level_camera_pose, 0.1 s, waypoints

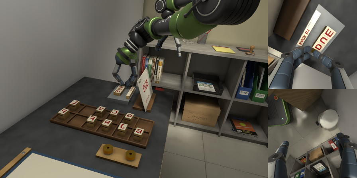R 207 237 986, 0 100 0, -69 0 72, 126, tips 0 -75 146, 12 74 147, -12 74 147. L -16 319 712, -3 100 0, -97 -2 -23, 5, tips 0 10 144, 12 -12 146, -12 -13 147. Base. Camera 363, 3 44 90, 100 -8 0
R552559496500600500431500572126t500500500i500500500m500500500 L496580428497600500403498477005t500500500i500500500m500500500 B500500500

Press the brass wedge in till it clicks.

R551560497500600500431500572126 L496584427500600500403500477031t500526507i500499501
